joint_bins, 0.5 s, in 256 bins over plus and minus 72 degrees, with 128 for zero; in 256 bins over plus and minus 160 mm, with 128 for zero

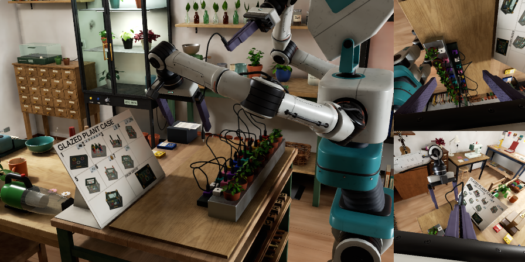R joints 110 1 -42 90 73 -96 38, 423 130 533, 53 63 -58, 77 -64 0, 4. L joints 130 53 -117 69 -42 97 104, 491 308 319, -3 -47 -88, 100 -6 0, 120. Torso joints 403. Base. Camera -57 1386 721, 41 -85 -33, -90 -43 -3

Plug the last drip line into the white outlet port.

128 128 128 128 128 128 128 0 128 128 128 128 128 128 128 238 128 128 128 128
